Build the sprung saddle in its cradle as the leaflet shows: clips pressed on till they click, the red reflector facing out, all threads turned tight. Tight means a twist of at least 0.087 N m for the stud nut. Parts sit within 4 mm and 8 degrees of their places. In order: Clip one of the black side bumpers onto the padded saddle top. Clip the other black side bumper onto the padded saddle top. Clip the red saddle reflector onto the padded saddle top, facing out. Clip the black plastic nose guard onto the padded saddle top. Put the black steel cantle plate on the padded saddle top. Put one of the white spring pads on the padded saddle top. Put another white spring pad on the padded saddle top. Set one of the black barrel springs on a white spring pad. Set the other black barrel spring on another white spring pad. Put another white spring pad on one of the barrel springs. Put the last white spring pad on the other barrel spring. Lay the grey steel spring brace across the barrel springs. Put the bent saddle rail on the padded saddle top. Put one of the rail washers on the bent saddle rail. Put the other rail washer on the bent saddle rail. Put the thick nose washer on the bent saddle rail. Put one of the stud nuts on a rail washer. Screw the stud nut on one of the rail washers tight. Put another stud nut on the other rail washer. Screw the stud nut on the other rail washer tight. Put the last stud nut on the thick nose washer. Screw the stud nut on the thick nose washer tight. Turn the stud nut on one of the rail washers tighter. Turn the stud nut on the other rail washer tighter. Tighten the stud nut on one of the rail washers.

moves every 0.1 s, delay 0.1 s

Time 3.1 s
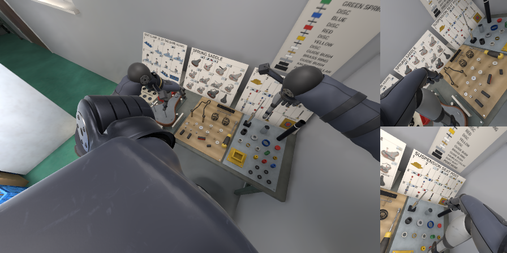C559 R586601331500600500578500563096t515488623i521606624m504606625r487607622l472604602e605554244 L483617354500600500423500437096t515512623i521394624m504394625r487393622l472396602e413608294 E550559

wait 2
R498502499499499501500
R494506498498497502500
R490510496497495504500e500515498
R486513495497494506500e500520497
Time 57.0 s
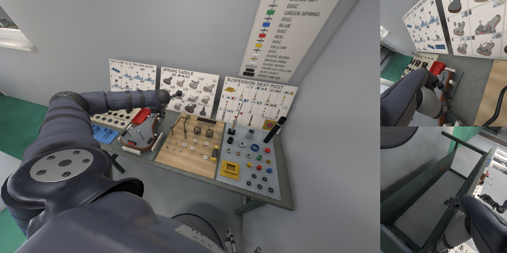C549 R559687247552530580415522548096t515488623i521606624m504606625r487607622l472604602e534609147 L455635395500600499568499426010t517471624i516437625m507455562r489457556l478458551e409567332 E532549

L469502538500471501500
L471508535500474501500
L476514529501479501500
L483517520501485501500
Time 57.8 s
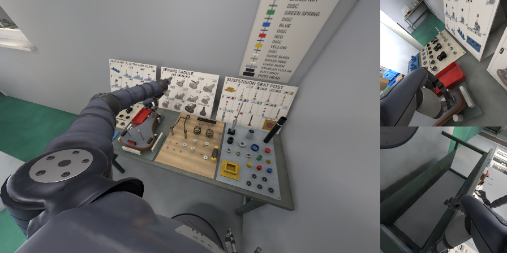C549 R559687247552530580415522548096t515488623i521606624m504606625r487607622l472604602e534609147 L439643415500600498596500472010t517471624i516437625m507455562r489457556l478458551e426574339 E532549

hold
hold
L501502500498502501500
L501504501496503501500
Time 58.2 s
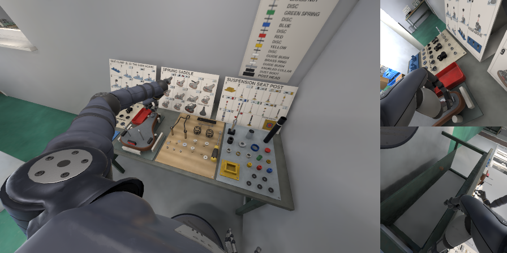C549 R559687247552530580415522548096t515488623i521606624m504606625r487607622l472604602e534609147 L439643415500600499596500472010t517471624i516437625m507455562r489457556l478458551e427574339 E532549

L502504502495505501500
L502504502495506501500
L501505501496505500500
L501506500497503500500
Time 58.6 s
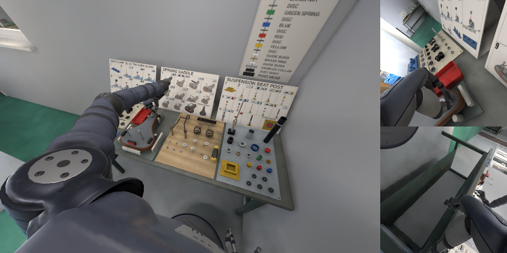C549 R559687247552530580415522548096t515488623i521606624m504606625r487607622l472604602e534609147 L439645415498600492594499465010t517471624i516437625m507455562r489457556l478458551e430575340 E532549

L500506500
L500507500t502463483
L500507500
L500507500
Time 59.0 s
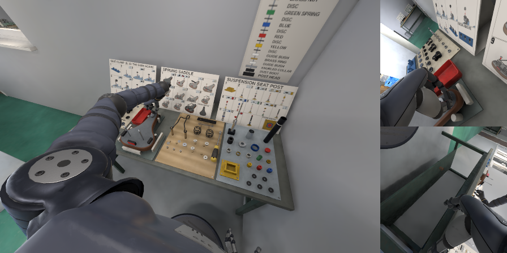C549 R559687247552530580415522548096t515488623i521606624m504606625r487607622l472604602e534609147 L439647415497599490593499464010t517471624i516437625m507455562r489457556l478458551e431576340 E532549

L500507500
L500507499
L500510499
L500512500
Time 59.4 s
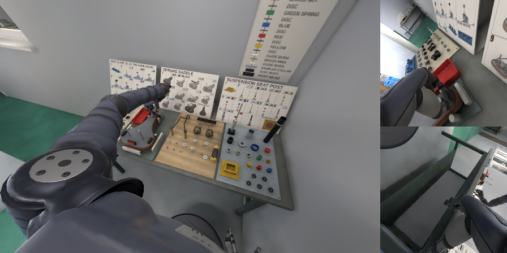C549 R559687248552530580415522548096t515488623i521606624m504606625r487607622l472604602e534609147 L439649416497600490593499464009t515470624i516437625m507455562r489457556l478458551e432577341 E532549

hold
hold
L500505500
L500501499t504471489i505529488
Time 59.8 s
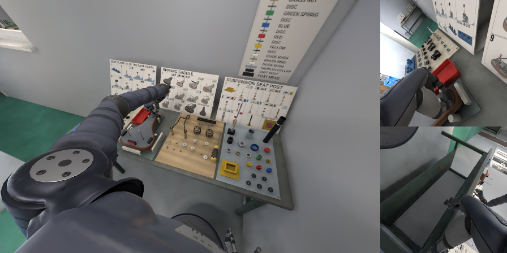C549 R559687248552530580415521548096t515488623i521606624m504606625r487607622l472604602e534609148 L439650416497600491593499464009t515470624i516437625m507455562r489457556l478458551e432577341 E532549

L500501500t501490497i501511497
Lt500501500i500499500
Lt500502500i501498500
Lt500503500i501497500
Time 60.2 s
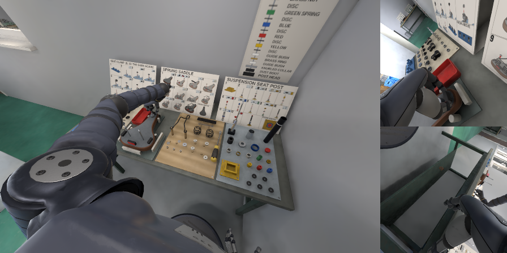C549 R559687247552530580415522548096t515488623i521606624m504606625r487607622l472604602e534609147 L439649415497599490593499464012t515472624i515435626m507455562r489457556l478458551e432577341 E532549

Lt500504500i500497500
Lt500507500i500493500m500501505r500502504l500502504
Lt500505500i499494500m500501506r500501504l500501503
Lt500503500i499497500m500499507r500502507l501502506
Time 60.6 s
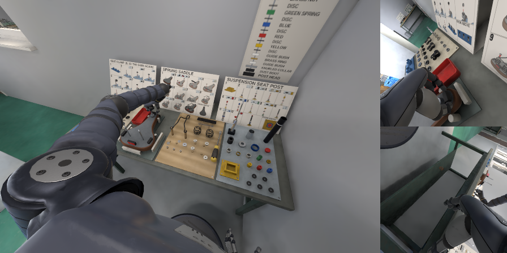C549 R559687247552530580415522547096t515488623i521606624m504606625r487607622l472604602e534609147 L439650415497599490593499464018t515476624i516431626m507455563r490458556l478459551e432577340 E532549

Lm500500506l501500503
Lm500500505r500500504l500500503
Lm500501504r500500502l500500502
L500499500r500500502
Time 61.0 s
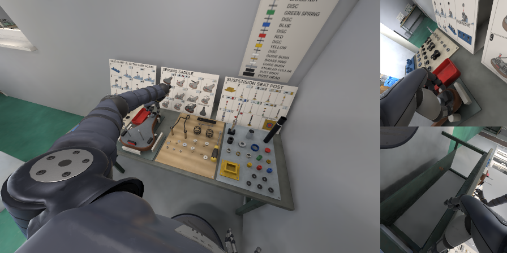C549 R559687247552530580415522547096t515488623i521606624m504606625r487607622l472604602e534609147 L439650415497599490593499464022t515479624i515428626m507456572r490459563l478460557e432577340 E532549

L500494500
L500490499r500500502l501500501
L500492499
hold
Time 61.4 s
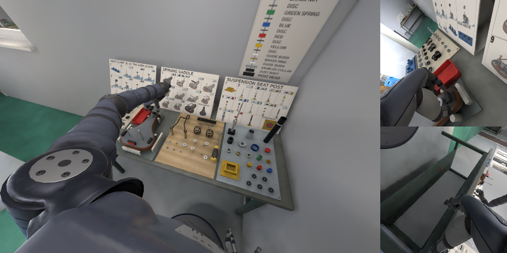C549 R559687247552530580415522547096t515488623i521606624m504606625r487607622l472604602e534609147 L439647415497599490593499464022t515479624i515428626m507456574r490459565l478460559e430576340 E532549

Ll500501501
hold
L500500500
Lt500503501i501495501m499500505
Lt500513502i502485502m499496522
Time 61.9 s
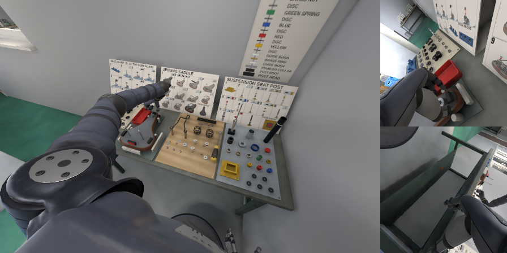C549 R559687247552530580415522548096t515488623i521606624m504606625r487607622l472604602e534609147 L439647415497599490593499464023t515480624i515427626m506457575r490459566l478461560e431576340 E532549

Lt500524501i505475501m498476543
Lt501528498i506476498m499446545
Lt501521497i506481497m498447529
Li505491497m502459509
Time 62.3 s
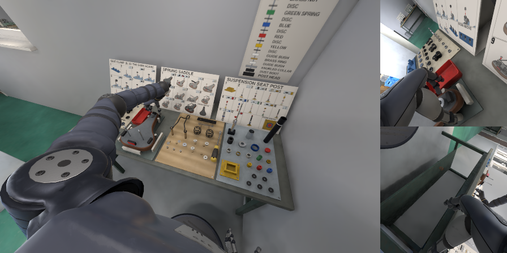C549 R559687247552530580415522548096t515488623i521606624m504606625r487607622l472604602e534609147 L439647415498599490593499464077t515505625i520402627m504423623r490459566l478461560e431576340 E532549

Lm502482500
hold
Li500499500
hold
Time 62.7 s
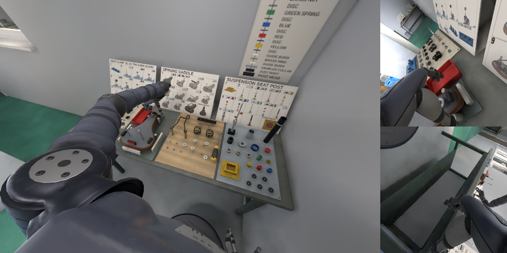C549 R559687247552530580415522548096t515488623i521606624m504606625r487607622l472604602e534609147 L439647415497599490593499464096t515512623i524394624m506394625r490459566l478461560e431576340 E532549

Lm500499500
L501499500t500496501i500508501m500504500
L505495501500502500500t500489501i500515501m500512500
L511490501500504500500i500514501
